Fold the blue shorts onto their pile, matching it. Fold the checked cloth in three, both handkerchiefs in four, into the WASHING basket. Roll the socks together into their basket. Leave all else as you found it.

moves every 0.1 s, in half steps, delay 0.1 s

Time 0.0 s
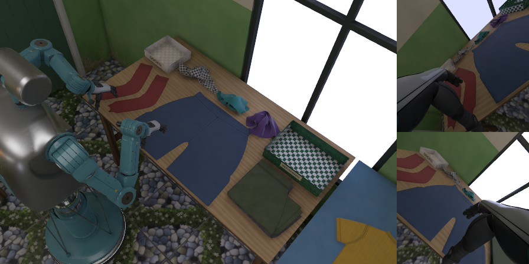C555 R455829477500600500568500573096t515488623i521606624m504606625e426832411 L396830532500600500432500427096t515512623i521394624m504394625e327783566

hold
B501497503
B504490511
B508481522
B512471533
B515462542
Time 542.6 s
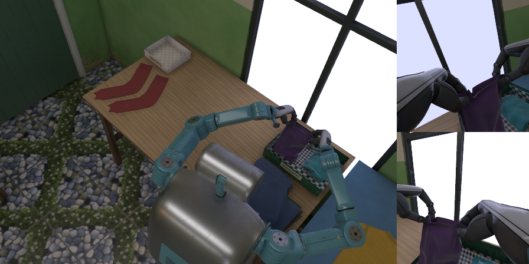C555 R634828479466572561566473570000t516543623i521556626m505552623e639817362 L615827497551585488431532435000t516458622i521444625m504444624e505820484

R525526526506500495500 L522528525511498495500m500506498
R524528524506500495500 L522528525511498495500
R523530522507500492500 L522530523513496494500
R523530522509500491500 L523532520515496493500t501485494i499513495
R523530520511502491500 L523530520516496492500
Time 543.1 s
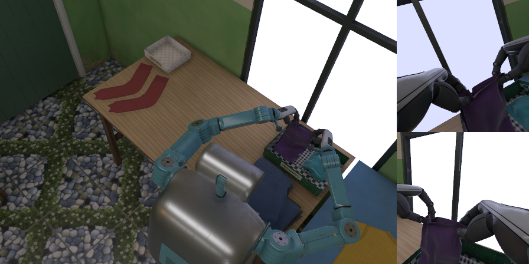C555 R640835486469570565564464568000t516543623i521556626m505552623e637821366 L622835504555583498434542438000t516458622i521444625m504444625e509824481

R521530521511502491500 L522530523516496492500
R523528522509500491500 L522530523516496492500
R524526524509500491500 L522528523516496492500m500506497
R524522524511500491500 L522526523516494492500
R524522524510500489500 L522522525516494492500i499514495
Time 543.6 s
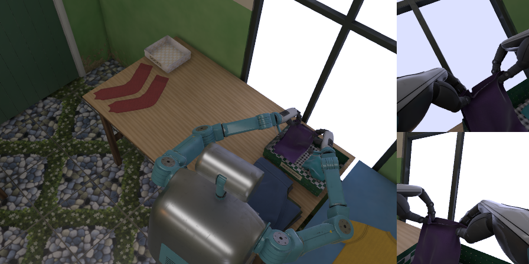C555 R646843492475566571561453564000t516543623i521556626m505552623e634825371 L628843511561579512440555443000t516458622i521444625m504444625e514828475

R525520526512502488500 L525520526518494492500
R528518527513502485500 L525520526520492491500
R527516525513502485500 L523518527520492491500i499514494e540502462
R526510523514502487500 L522512525518492492500e544490462
R520510519511502491500 L518502525516492492500m501506497
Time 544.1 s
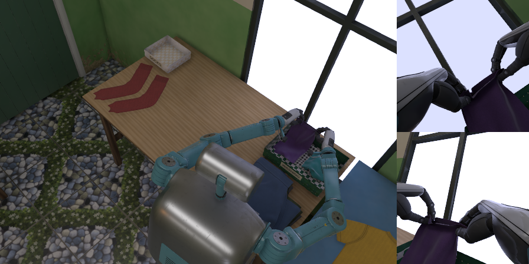C555 R653848499483560578554440558000t516543623i521556626m505552623e629826380 L635847518565570528448569450000t517458623i521444625m504444625e524829466

R517506514507502492500 L513508514511496495500
L506512504
R505498502
hold
hold
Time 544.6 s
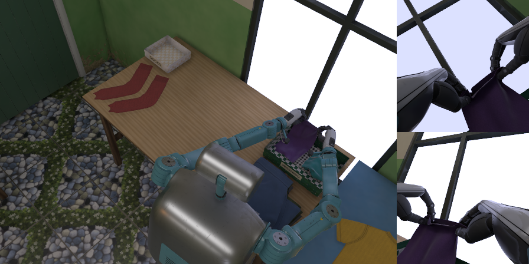C555 R655849502487557581552435555000t516543623i521556626m505552623e627825383 L637849520567566534451573453000t517458623i521444625m504444625e529827461

hold
L500500500501500502500
hold
hold
hold
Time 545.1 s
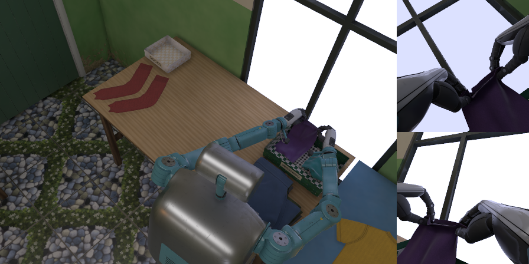C555 R656849502487557581552435555000t516543623i521556626m505552623e627825384 L637849520566567534450573453000t517458623i521444625m505444625e529827461

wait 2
R499506498 L499506503
R499514498498500501500 L498514501
R501522497496500502500 L499522498499498503500
R498526496495500503500 L497528497
R497528495495502504500 L496528495499498503500e499504498
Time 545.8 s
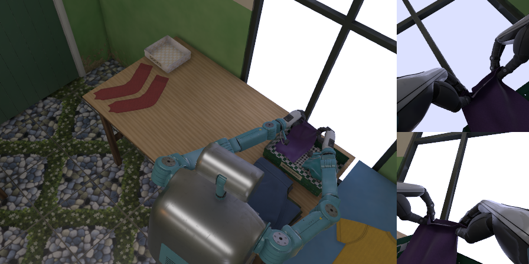C555 R655853502486559580553436556000t516543623i521556626m505552623e627826384 L637853520565568534450572452000t517458623i521444625m505444625e531827459

R495528494494502505500 L495530494499498503500e495506503
R492526493494500505500 L492524497497498503500e488514508
R491526489494500505500 L490524493494500505500e481522511
R489524485492500506500 L486524489493502508500e470526521
R485520483493500508500 L484522483493502508500e462522528
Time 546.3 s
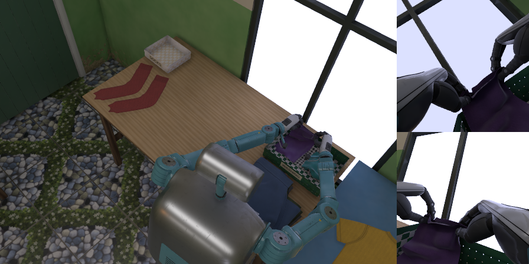C555 R653860499484563576556443560000t516543623i521556626m505552623e627829382 L635859518562571532447568449000t517458623i521444625m505444625e527831461

R484518479493500508500 L480522481493502508500e460516534
R483516477493500508500 L479522479490502507500
R481514478492500506500 L479518479490502507500
R481512478494500505500 L480516481490502507500
R482510480494500505500 L481512482492502506500
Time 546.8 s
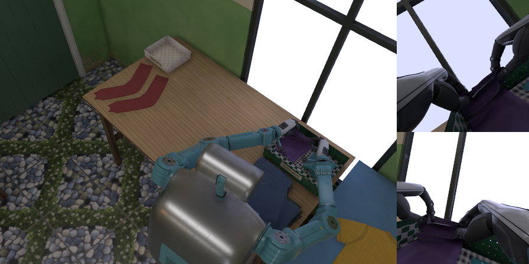C555 R648865494480567572560450563000t516543623i521556626m505552623e627836375 L629864512559577525443561445000t517458623i521444625m505444625e517835468

R485510481495500504500 L483510482492502506500
R486506484497500503500 L484508485494502505500
R490504487497500503500 L488506488495502504500
R494502492 L492504493
hold
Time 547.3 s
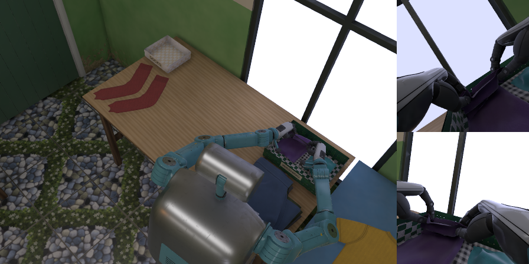C555 R644866490478568570561454564000t516543623i521556626m505552623e627839370 L626866508556580520440556443000t517458623i521444625m505444625e513837471

hold
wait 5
R497502497498500501500 L497502499498500501500
R494506496496500502500 L492506497497500503500
R490508493497500503500 L489508494498500505500
R487510491495500504500 L486512493498500505500
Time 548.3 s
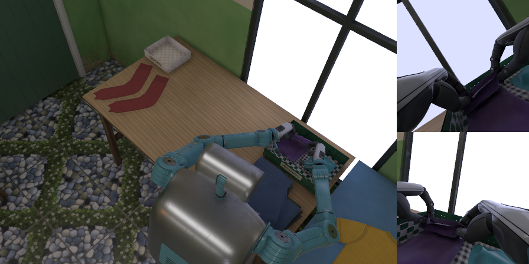C555 R643867490477569568562456565000t516543623i521556626m505552623e627840370 L625867508555581519439555442000t517458623i521444625m505444625e512837472

R486512489495500503500 L484514490496498506500
R486510489493500503500 L484512490496498506500
R484512485493502503500 L485512487496498506500
R484510485495502503500e502506486 L484512485496500506500
R486510484495500504500e503502488 L485510487496500506500e488498508
